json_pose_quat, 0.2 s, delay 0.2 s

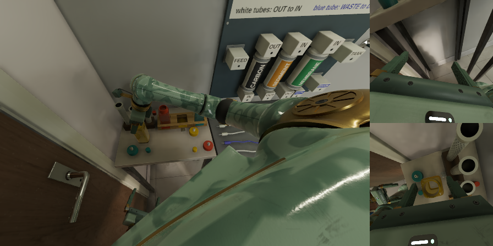R 500 -95 957, 25 33 -91, 80 -60 0, 73. L 285 34 726, 68 -62 -39, -73 -52 -46, 110. Base. Head -39 54. Camera 102 -46 1428, 46 -37 -81, -63 -78 0
{"right": {"position": [0.500, -0.095, 0.957], "rotation": [0.095, -0.875, -0.435, -0.190], "gripper": 0.073}, "left": {"position": [0.285, 0.034, 0.726], "rotation": [0.059, 0.676, -0.489, 0.548], "gripper": 0.110}, "base": [0.000, 0.000, 0.000], "head": [-0.682, 0.943]}

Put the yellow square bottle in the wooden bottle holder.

{"right": {"position": [0.500, -0.095, 0.920], "rotation": [0.095, -0.875, -0.435, -0.191]}}
